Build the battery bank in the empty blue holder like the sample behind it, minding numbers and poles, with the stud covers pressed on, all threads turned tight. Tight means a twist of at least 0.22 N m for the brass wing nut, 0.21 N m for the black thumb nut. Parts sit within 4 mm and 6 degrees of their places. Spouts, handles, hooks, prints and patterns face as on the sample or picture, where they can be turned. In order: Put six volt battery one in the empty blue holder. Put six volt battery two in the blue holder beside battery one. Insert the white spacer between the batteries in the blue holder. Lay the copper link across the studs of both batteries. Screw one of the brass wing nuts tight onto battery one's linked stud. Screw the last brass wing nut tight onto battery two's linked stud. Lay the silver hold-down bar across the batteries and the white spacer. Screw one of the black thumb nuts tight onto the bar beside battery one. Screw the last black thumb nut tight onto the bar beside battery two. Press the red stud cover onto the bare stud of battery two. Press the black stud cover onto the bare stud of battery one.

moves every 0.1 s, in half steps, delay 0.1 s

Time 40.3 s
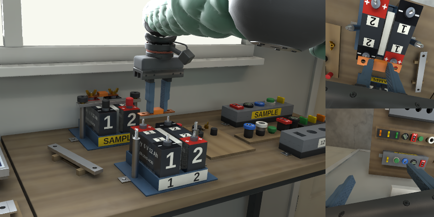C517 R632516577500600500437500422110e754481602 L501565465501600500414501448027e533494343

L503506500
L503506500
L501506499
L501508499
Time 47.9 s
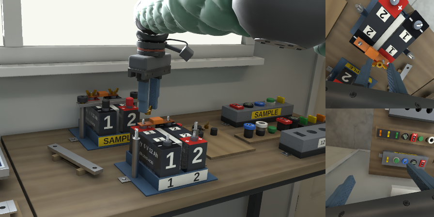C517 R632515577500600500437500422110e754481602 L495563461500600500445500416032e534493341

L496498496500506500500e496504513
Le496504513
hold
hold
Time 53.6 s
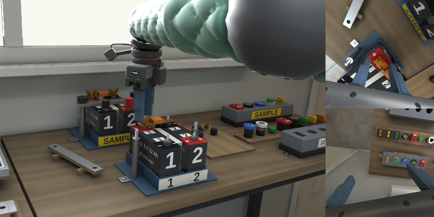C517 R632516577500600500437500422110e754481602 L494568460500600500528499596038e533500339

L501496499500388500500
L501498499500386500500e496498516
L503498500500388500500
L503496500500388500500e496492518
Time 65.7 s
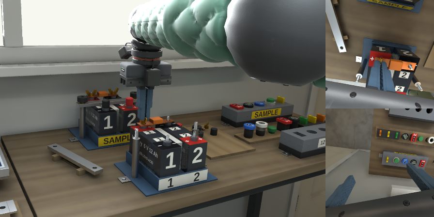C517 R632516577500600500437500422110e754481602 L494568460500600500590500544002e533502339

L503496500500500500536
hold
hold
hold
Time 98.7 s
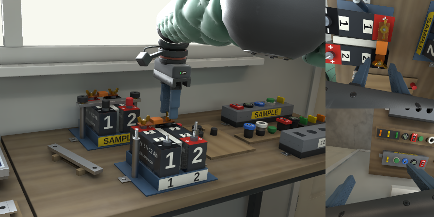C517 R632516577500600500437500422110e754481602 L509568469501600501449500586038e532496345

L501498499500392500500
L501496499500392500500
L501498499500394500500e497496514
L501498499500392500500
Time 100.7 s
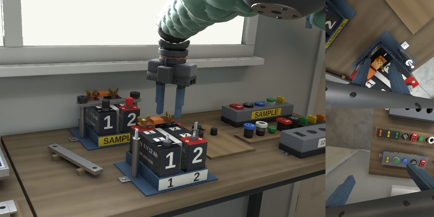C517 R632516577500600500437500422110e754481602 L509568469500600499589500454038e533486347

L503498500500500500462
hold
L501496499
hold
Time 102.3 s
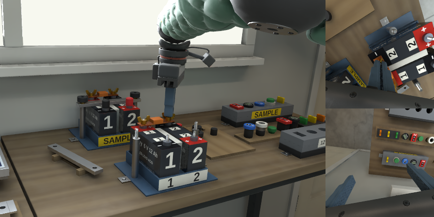C517 R632515577500600500437500422110e754481602 L509568469499600500471500404002e533491346

L501496499500612500500e496510510
L501496499500614500500
L501496499500612500500e494512514
L501496499500610500500
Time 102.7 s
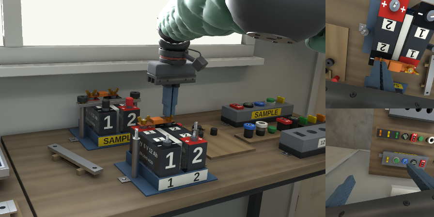C517 R632516577500600500437500422110e754481602 L509568469500600500409500458002e532493345

L501496499500612500500e494512514
L501496499500614500500
L503496500501610501500e496508513
L503496500501602501500
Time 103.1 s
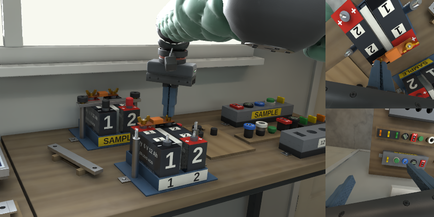C517 R632516577500600500437500422110e754481602 L509568469500600500408500539002e532495345

L503496500500586500500
L501496499500558500500e496504516
L501496499500530500500
hold
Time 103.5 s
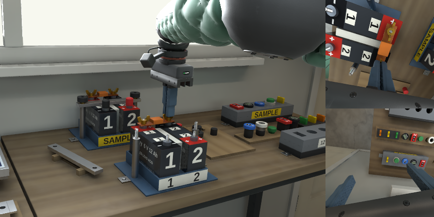C517 R632516577500600500437500422110e754481602 L509568469500600501446500584002e532496345

L501496499500506500500
hold
hold
L503496500500502500513
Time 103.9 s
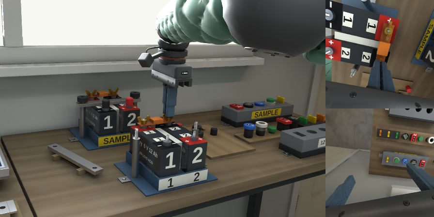C517 R632516577500600500437500422110e754481602 L509568469500600501449500586002e532496345

hold
hold
hold
L501490499500502500500
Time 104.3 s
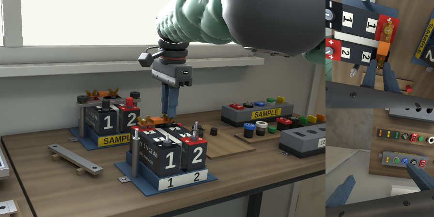C517 R632516577500600500437500422110e754481602 L509568469501600501449500586015e532496345

L500476497500504500500
L483466494500512500530
L451468487500532500500
L421482483500550500500
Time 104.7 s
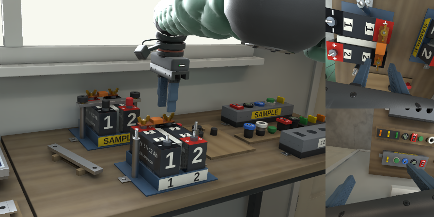C517 R632516577500600500437500422110e754481602 L506563469501600501456500590045e532495345

L398502477500562500500e493512521
L391518475500568503500e491514525
L388524475500570503500e490520530
L387524474500574503500e487526538
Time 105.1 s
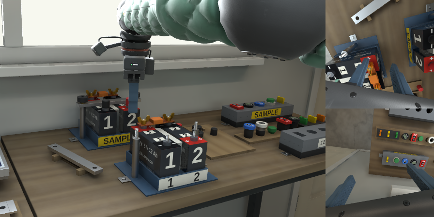C517 R631516577500600500437500422110e754481602 L484565464501600500501500600045e532497346

L388524475501572501500e487526544
L390526474501570501500e486528551
L401530477500564503500e487528552
L421536483500552503500e488530551
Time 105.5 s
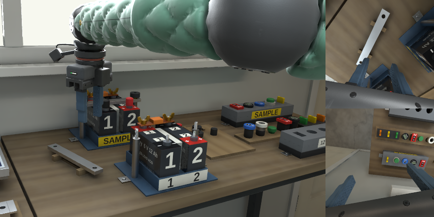C517 R632516577500600500437500422110e754481602 L460571459501600500551499586045e530501352

L458536491500530503500e490528541
L486530497e494520528
hold
L504500499500500500500
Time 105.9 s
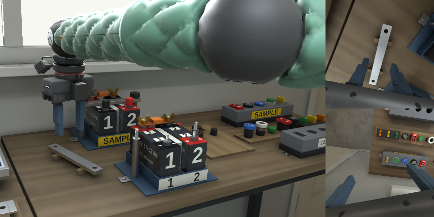C517 R631516577500600500437500422110e754481602 L451579457500600500567500575045e528506356

L504496499
hold
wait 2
L503498500
hold
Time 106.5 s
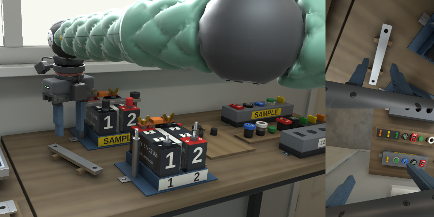C517 R632516577500600500437500422110e754481602 L451579457500600500567500575045e528506357

hold
L503496500
hold
L503496500500500500492
L503506500
L503518500
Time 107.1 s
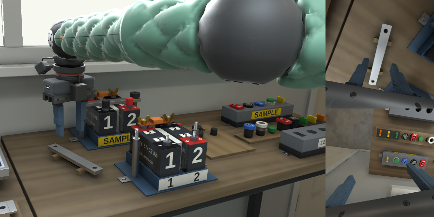C517 R632515577500600500437500422110e754481602 L451579457500600500567500575045e528506357

L503534500
L503544500
L503546500
L501544499e497524523
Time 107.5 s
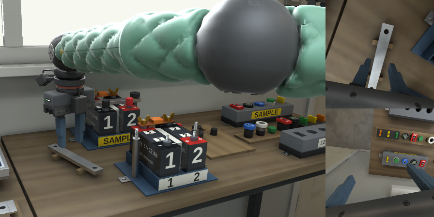C517 R632516577500600500437500422110e754481602 L451588457501600500567500575037e528509357

L501530499e497516523
L504520499
L503508500
hold
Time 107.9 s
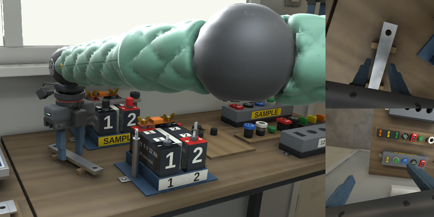C517 R632515577500600500437500422110e754481602 L451594457501600500567500575037e528512358

hold
L503496500499502501462
hold
L503496500501500501500
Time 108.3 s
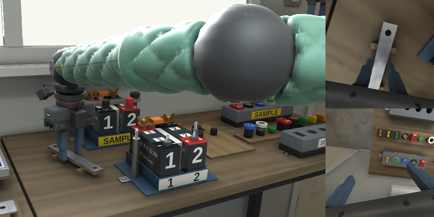C517 R632515577500600500437500422110e754481602 L451595457500600500567500574023e527512358

hold
hold
hold
L501482499
L503460500
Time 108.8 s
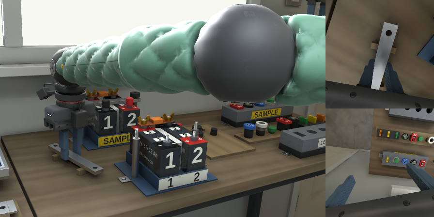C517 R632515577500600500437500422110e754481602 L451594457500600500567500574023e528512358

L507428499500498500500
L514402497499492499500e503466506
L530392496500480500500e503460497
L550396493500468500500e507462482
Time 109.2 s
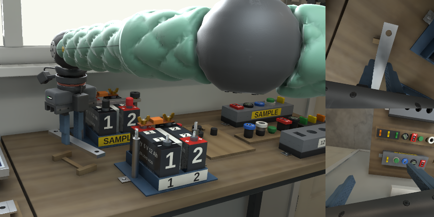C517 R631516577500600500437500422110e754481602 L452582457500600500565500576023e528507356

L574418489500452500500e509466472
L593438489500438500500
L606466488499432499500
L613484486500426497500e512494460
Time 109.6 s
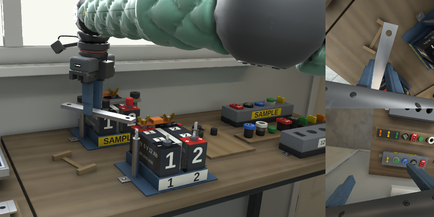C517 R632515577500600500437500422110e754481602 L467564455499600500536500593023e531499345

L615494485501422499500e513496459
L615498485500424500500e511498466
L608500486499430499500e509500475
L596504489500436497500e506502483
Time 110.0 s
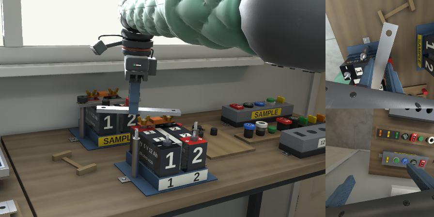C517 R632516577500600500437500422110e754481602 L491562453498600500481499598023e535497333

L567512493500456497500
L534520495500478497500
L513516499
L506504500500498500500
